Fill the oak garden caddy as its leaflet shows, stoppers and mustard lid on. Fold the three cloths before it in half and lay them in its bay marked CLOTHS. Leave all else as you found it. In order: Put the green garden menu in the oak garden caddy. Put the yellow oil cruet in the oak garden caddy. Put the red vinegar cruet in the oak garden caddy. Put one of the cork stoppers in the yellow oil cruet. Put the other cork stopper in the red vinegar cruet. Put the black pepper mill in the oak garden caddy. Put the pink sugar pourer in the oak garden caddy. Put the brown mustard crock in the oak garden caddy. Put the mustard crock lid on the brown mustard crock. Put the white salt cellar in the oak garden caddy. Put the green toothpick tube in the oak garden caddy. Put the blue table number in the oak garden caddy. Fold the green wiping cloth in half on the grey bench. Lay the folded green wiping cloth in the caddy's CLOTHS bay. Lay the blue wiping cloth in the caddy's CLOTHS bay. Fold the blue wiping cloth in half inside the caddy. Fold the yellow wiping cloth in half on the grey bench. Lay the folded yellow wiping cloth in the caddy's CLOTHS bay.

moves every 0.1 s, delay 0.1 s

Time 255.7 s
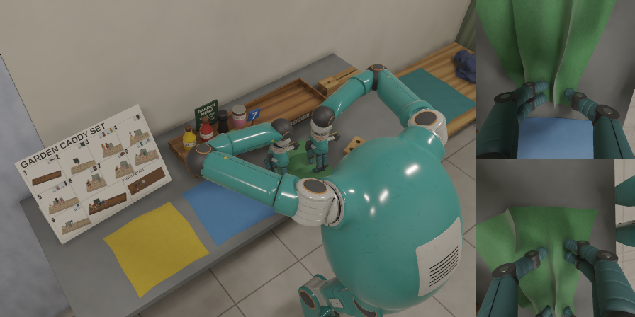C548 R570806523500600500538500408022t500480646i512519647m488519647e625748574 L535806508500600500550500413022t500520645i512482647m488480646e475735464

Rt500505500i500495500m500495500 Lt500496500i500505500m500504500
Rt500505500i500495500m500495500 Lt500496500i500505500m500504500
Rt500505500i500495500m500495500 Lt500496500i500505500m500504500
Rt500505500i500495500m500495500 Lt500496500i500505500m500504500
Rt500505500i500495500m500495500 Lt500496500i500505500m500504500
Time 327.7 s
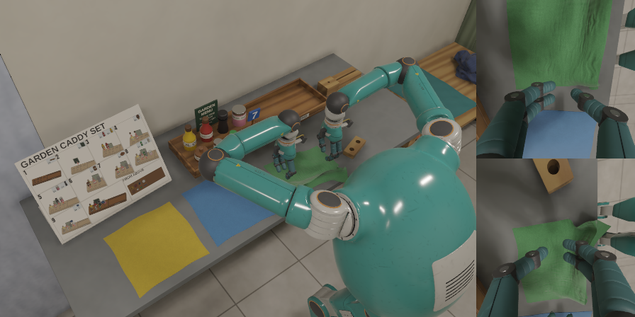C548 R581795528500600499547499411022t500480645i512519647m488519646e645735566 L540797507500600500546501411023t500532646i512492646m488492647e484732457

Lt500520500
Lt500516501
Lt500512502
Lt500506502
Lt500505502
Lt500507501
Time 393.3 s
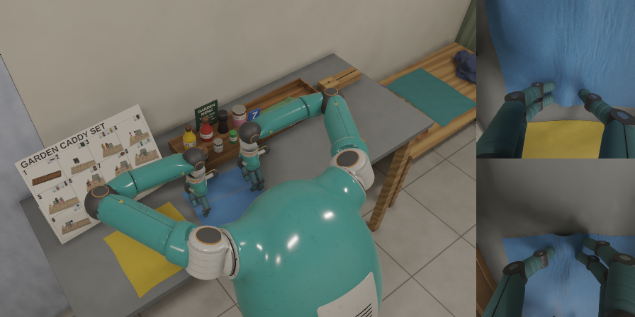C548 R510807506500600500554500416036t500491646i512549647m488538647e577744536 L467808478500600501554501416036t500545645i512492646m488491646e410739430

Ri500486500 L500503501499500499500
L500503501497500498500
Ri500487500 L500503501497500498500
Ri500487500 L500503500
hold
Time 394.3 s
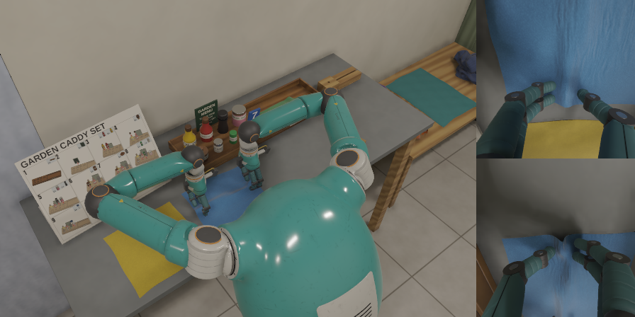C548 R510806506501600499554499416026t500491646i512535647m488534647e578744536 L467808479501600498554498416033t500543645i512492646m488492646e410739431

Lt500508500
Lt500511500
hold
Lt500508500
Lt500506500
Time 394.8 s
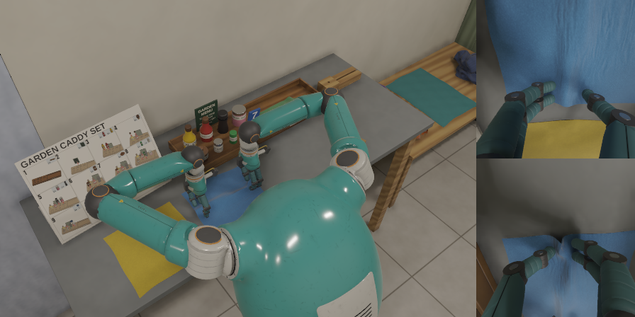C548 R510806506500600499554499416025t500491646i512532647m488533647e578744536 L467808479501600498554498416043t500553645i512492646m488492646e410739431

Lt500505500
Lt500505500
L500501500t500504500
Lt500504500
Lt500504500
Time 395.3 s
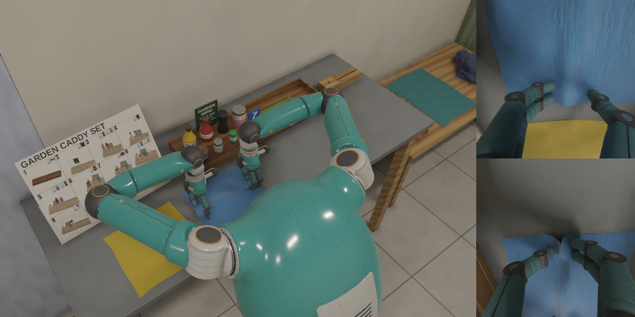C548 R510806506500600499554499416025t500491646i512532647m488533647e578744536 L467808479501600498554498416051t500561645i512492646m488492646e410739431

Lt500504500
Lt500504500
Lt500504500
L500501500502500501500t500504500
L500501500504500502500t500504500
L500501500503500502500t500502500
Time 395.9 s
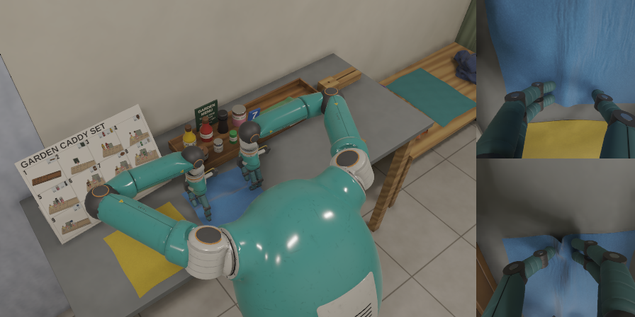C548 R510806506500600499554499416025t500491646i512532647m488533647e578744536 L467808479500600501554500416058t500567645i512492646m488493646e410739430

hold
hold
R500502500 L500502499500500500500
L500503499
L500503500500500500500
hold
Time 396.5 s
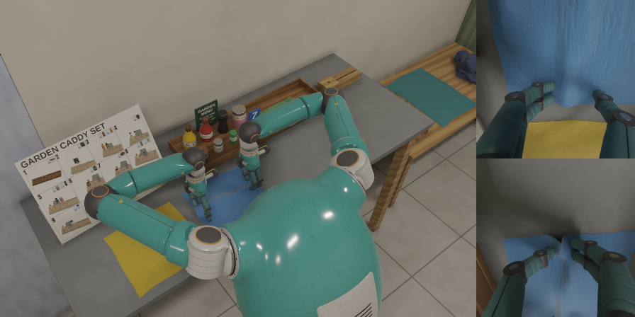C548 R510806506500600499554499416024t500491646i512532647m488533647e578744536 L467808479500600501554501416058t500568646i512492646m488492646e410739430

hold
R499502501 Lt500487502
Lt500479504
Lt500479503
Lt500479502
Lt500479501
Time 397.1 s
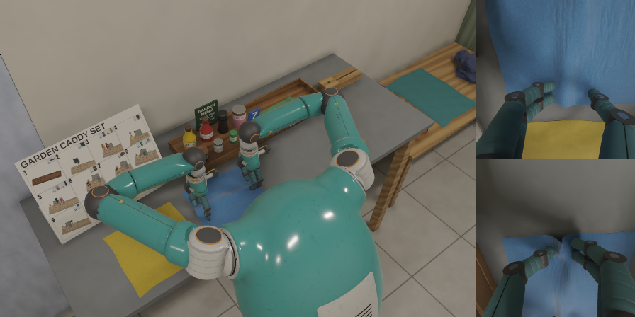C548 R510806506501600499554499416024t500491646i512532647m488533647e577744536 L467808478500600501554500416048t500557648i512492646m488492646e410739430

L498503502501500501500t500479500
Lt500478499
Lt500478498
Lt500478497
Lt500478495
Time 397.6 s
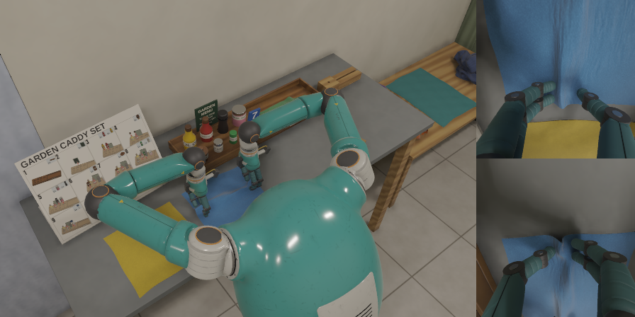C548 R510806506501600499554499416024t500491646i512532647m488533647e577744536 L467808478500600500553500416028t500538647i512492646m488492646e410739430

Lt500481496
Lt500486497
Ri500494500m500493500
R500502500i500493502m500494502
Ri500493501m500494501
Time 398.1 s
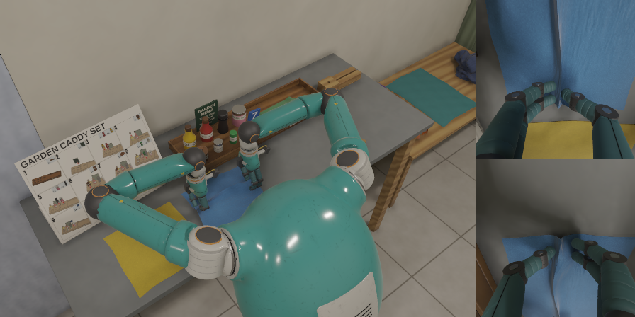C548 R510806506501600499554499416023t500491646i512532647m488530647e577744536 L467808479499600501554501416006t500516643i512493646m488493645e410739430

Ri500492501m500493501
Ri500491500m500491500
Ri500490500m500491500
Rm500490499
Ri500489499m500490498
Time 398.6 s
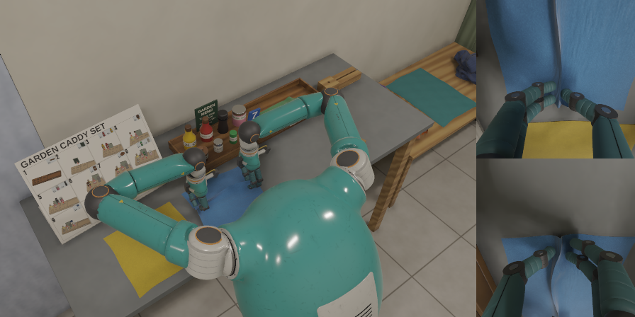C548 R510806506501600499554499416017t500491646i512530649m488520648e577744536 L467808478499600502554502416006t500516643i512493646m488493646e410739430

Rm500490498
Rm500490498
Ri500489499
hold
hold
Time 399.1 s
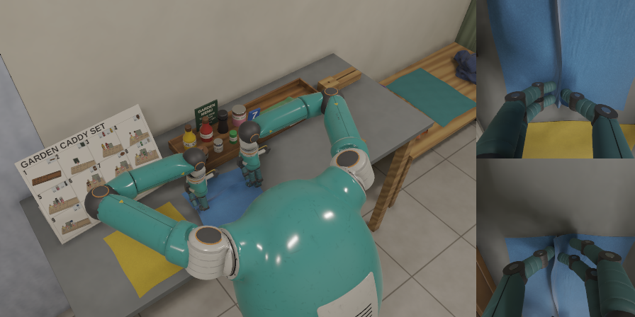C548 R510806506501600499554498416011t500491646i512529649m488508646e577744536 L467808478499600502554502416006t500516643i512493646m488493646e410739430

Ri500489499
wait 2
Ri500488498
R498503503
hold
Ri500489499
hold
Ri500490498
Ri500488498
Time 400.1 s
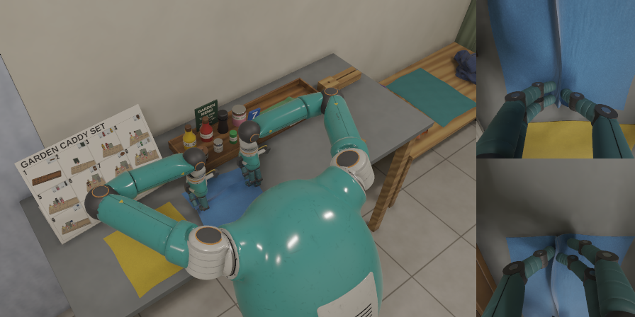C548 R510806506501600499554499416008t500491646i512526649m488507646e577744536 L467808478499600502554502416006t500516643i512493646m488493646e410739430

hold
hold
Ri500489498
hold
Ri500489498
Ri500489498
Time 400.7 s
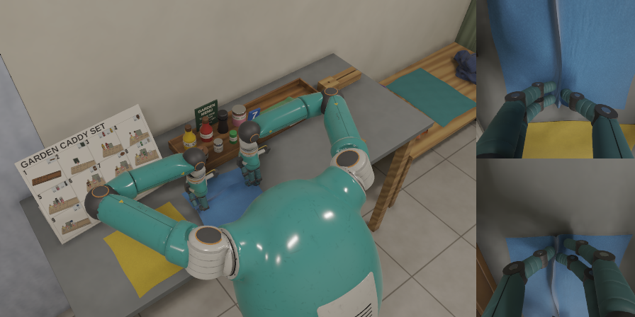C548 R510806506501600499554499416005t500491646i512520648m488506646e577744536 L467808478499600502554502416006t500516643i512493646m488493646e410739430

Ri500489498
Ri500489498
hold
hold
Rt500502500i500495499m500501501 Lt500501501
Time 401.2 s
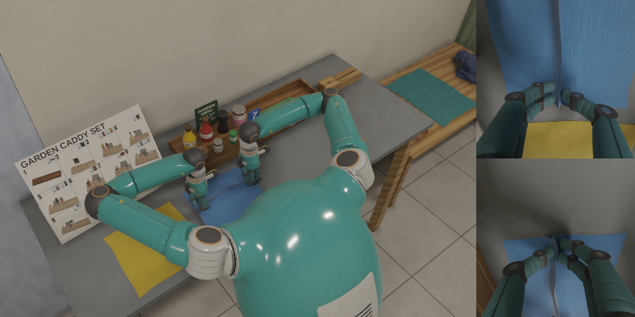C548 R510806506501600499554499416003t500490646i512514648m488507646e577744536 L467808478499600502554502416006t500516643i512493646m488493646e410739430

Rt500506500i500497499m500496501 Lt500500502i500503501m500503501
hold
Rt500507499m500494499 Lt500498501i500504501m500503501
Rt500504498i500495498m500496498 Lt500496500i500505500m500504500
R500503500t500511495i500488496m500490496 Lt500495500m500505500
Rt500518490i500483493m500485492 Lt500494500i500502500
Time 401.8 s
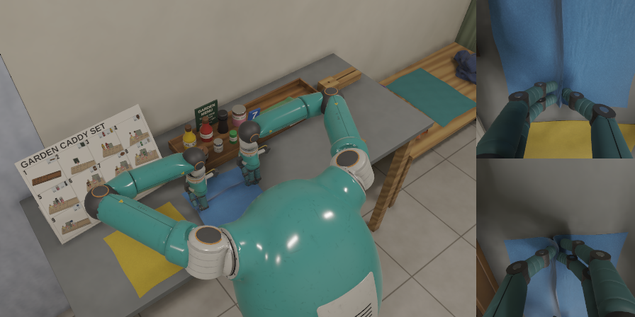C548 R509806506500600500554500416002t500492647i512515648m488507648e577744536 L467808479499600502554502416004t500517646i512496647m488496647e410739430

Rt500522488i500480492m500481491 Lt500494498i500505498m500503499
Rm500482491 Lt500486495i500512495m500508496
Lt500480490i500518491m500514492
Lt500478490i500519491m500514493
Lt500479490m500513493
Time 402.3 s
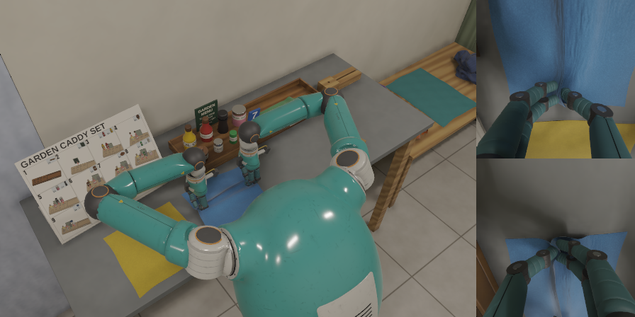C548 R509806506500600500554500416000t500495645i512508646m488506647e577744536 L467808479499600502554502416000t500515646i512496647m488500646e410739430

hold
hold
R501499500 L500500499499500500500
R501496500 L500497499498500500500
R500490500 L500491500498500500500
R500484500500499500500 L500485500498500499500
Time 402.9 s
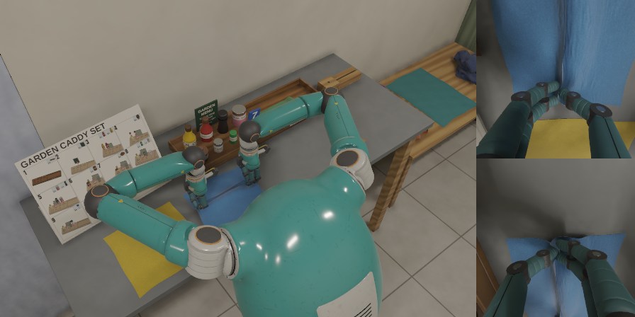C548 R509804506500600500554500416000t500495646i512508646m488506647e578743537 L467806479500600500554500416000t500512645i512499647m488501645e410738431

R500479500500498500500 L500479501499498499500
R500476501500497499500 L500476500500497500500
R499474501500497500500 L499474500500497500500
R499474501500497500500 L499473501500497500500
R499474501500497500500 L499473501500497500500
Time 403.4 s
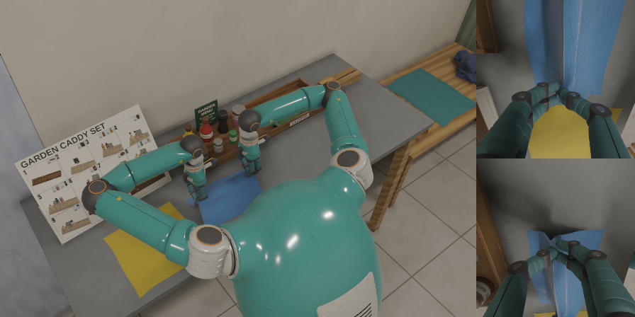C548 R509791506500600500558500419000t500495645i512508646m488506647e577736537 L466793479500600500558500418000t500512645i512499647m488501645e410731430

R499474502500497499500 L500473501500497500500
R499474501500497499500 L500474501499497500500
R499474501500497500500 L499474501499497500500e502482499
R499474501500497500500 L499474501500497500500e502482498
R499475501500498500500 L500474501500497500500
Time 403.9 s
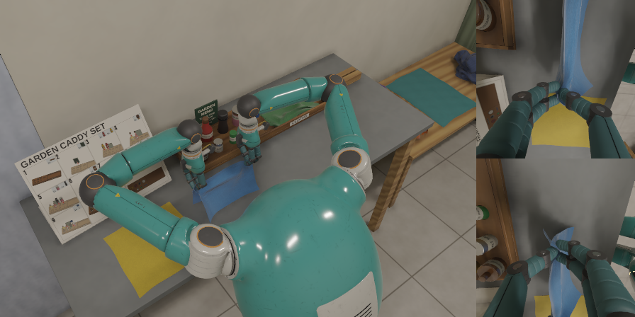C548 R509777507500600500562500422000t500495645i512508646m488506647e577728536 L466778480500600499562499422000t500512645i512499647m488501645e411723429

R499478500500498500500 L500478500
R500482501500498500500 L499482500500498500500
R499488501 L499487501
R500493500500499500500 L500492501
R500497500
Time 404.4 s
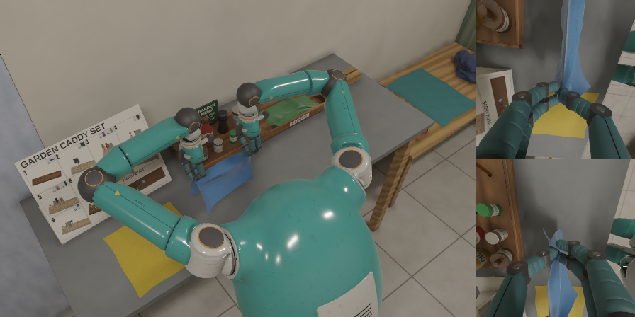C548 R508768507500600500565500424000t500495645i512508646m488506647e576724536 L466770480500600499565499424000t500512645i512499647m488501645e412719429

L500499500
hold
hold
hold
hold
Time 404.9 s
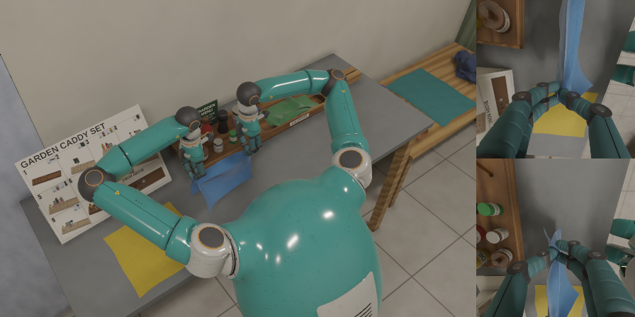C548 R508768507500600500565500424000t500495645i512508646m488506647e576724536 L466769480500600499565499424000t500512645i512499647m488501645e412718429

hold
hold
hold
hold
hold
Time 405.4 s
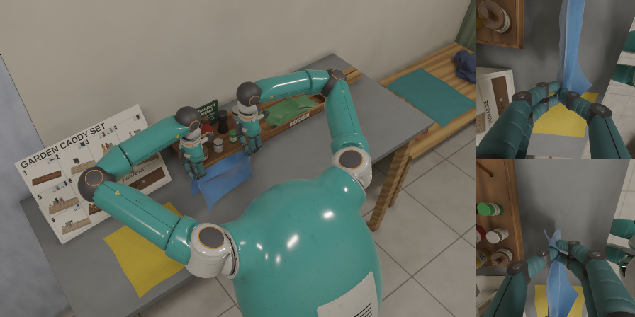C548 R508768507500600500565500424000t500495645i512508646m488506647e576724536 L466769480500600499565499424000t500512645i512499647m488501645e412718429

hold
hold
hold
B500498500
B500495500
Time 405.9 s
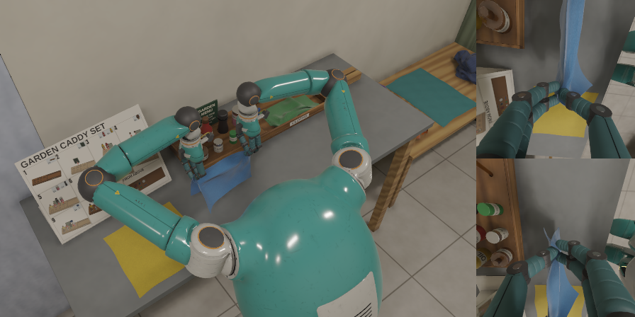C548 R508768507500600500565500424000t500495645i512508646m488506647e576724536 L466769480500600499565499424000t500512645i512499647m488501645e412718429

B501492500
B501489501
B502486501
B502484501
B502482501
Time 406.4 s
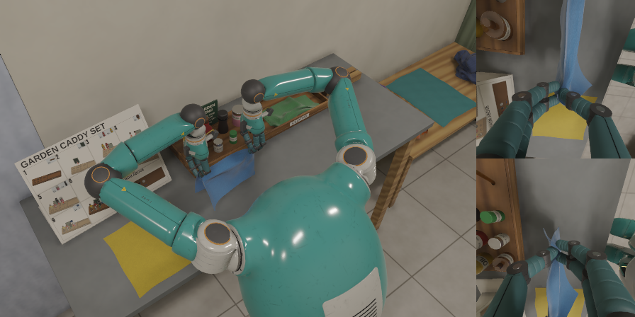C548 R513768511500600500565500424000t500495645i512508646m488506647e581724540 L471769484500600499565499424000t500512645i512499647m488501645e417718433

B502479501
B502476501
B502474501
B502472501
B503470501
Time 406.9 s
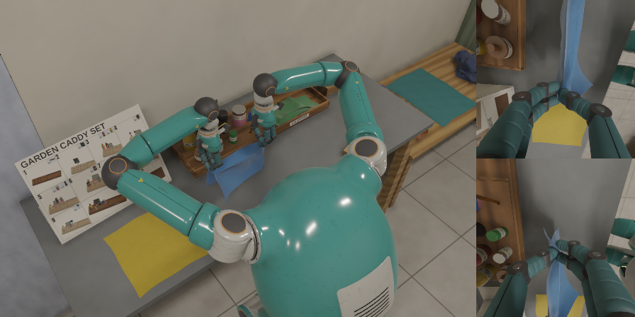C548 R523768519500600500565500424000t500495645i512508646m488506647e591724548 L481769492500600499565499424000t500512645i512499647m488501645e427718440

B503468502
B504466502
B504465502
B503464502
B503462502
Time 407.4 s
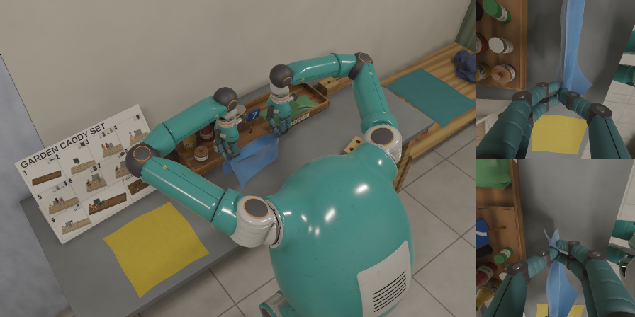C548 R537768531500600500566500425000t500495645i512508646m488506647e604724560 L494769503500600499566499425000t500512645i512499647m488501645e441718451

B504461502
B504461502
B504461501
B504460501
B504460502
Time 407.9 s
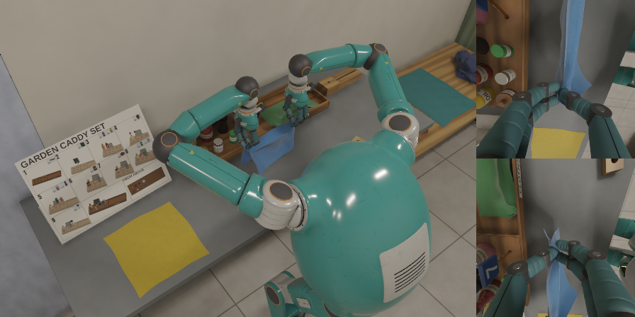C548 R553768544500600500566500425000t500495645i512508646m488506647e620724574 L511769516500600499566499425000t500512645i512499647m488501645e457718464

B504460502
B504460502
B504460502
B503461502
B503463502
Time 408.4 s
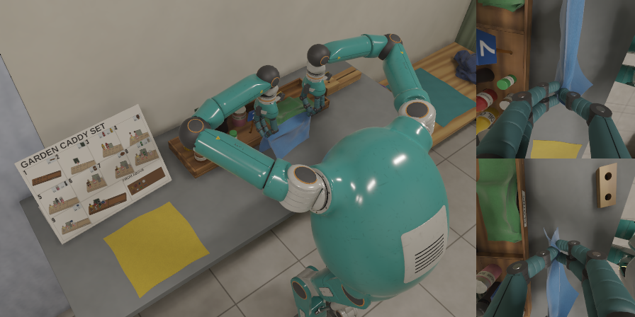C548 R567768556500600500567500426000t500495645i512508646m488506647e632724585 L525769528500600499567499425000t500512645i512499647m488501645e471718474

B503464502
B504465502
B504466502
B503468501
B503470501
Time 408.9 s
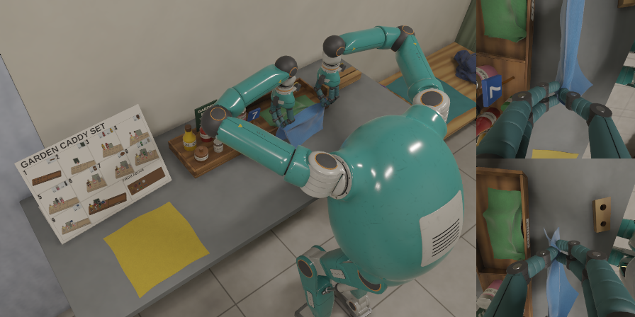C548 R582768570500600500567500426000t500495645i512508646m488506647e649724600 L541769541500600499567499426000t500512645i512499647m488501645e488718488

B503472501
B502474501
B502476501
B502479501
B502482501
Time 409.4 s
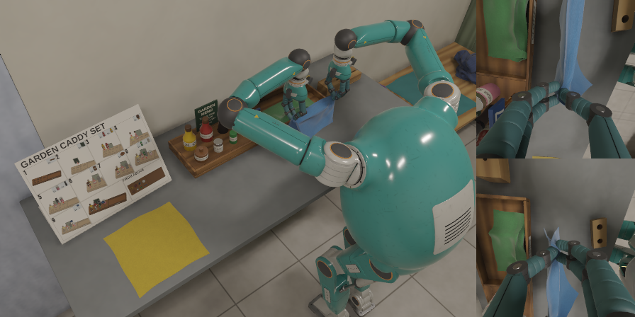C548 R593768578500600500568500426000t500495645i512508646m488506647e659724609 L551769549500600499567499426000t500512645i512499647m488501645e499718496

B502484501
B501486501
B501489501
B501492500
B500495500
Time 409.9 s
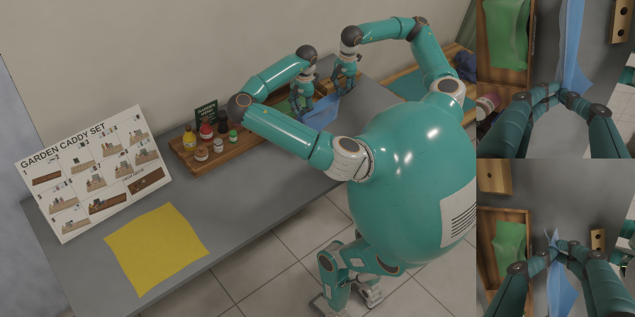C548 R598768583500600500568500427000t500495645i512508646m488506647e664724614 L556769554500600499568499426000t500512645i512499647m488501645e504718501

hold
hold
hold
hold
hold
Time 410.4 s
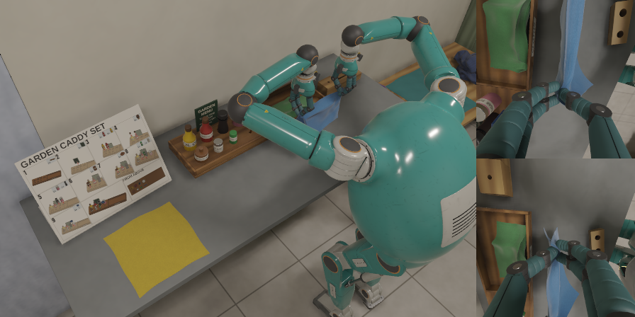C548 R598768583500600500568500427000t500495645i512508646m488506647e664724614 L556769554500600499568499426000t500512645i512499647m488501645e504718501

hold
hold
hold
R498500502 L498500502500501500500
R496499505501500501500 L496499505501502501500
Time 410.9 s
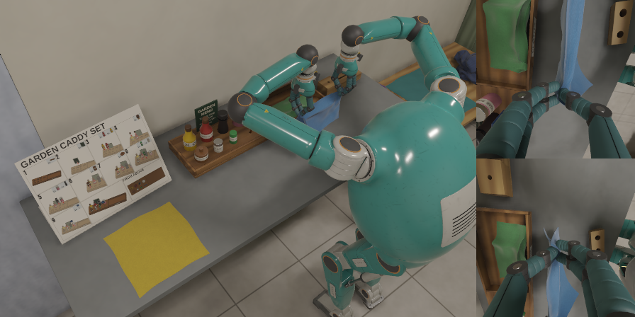C548 R598768583500600500568500427000t500495645i512508646m488506647e664724614 L556769554500600499568499426000t500512645i512499647m488501645e504718501

R492499510502501502500 L492499510502503502500
R488498514503502502500 L488498514503505502500
R484498518504502502500 L485497518503506503500
R482497521504501503500 L482497521504507504500
R481497523504501504500 L481497522504508504500
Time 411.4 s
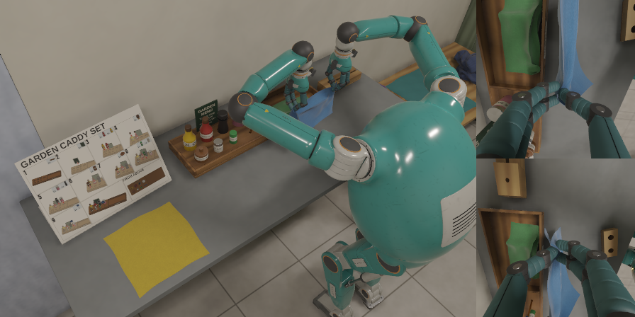C548 R591767591496600505566506425000t500495645i512508646m488506647e661724613 L549768562496600505560506420000t500512645i512499647m488501645e505719502

R481498523505502504500 L482497522504509504500
R481498522505502503500 L482497523504508504500
R481497522505502503500 L481497523505508504500
R481498523505502504500 L481498523505507504500
R482499523505501504500 L482498523505506504500
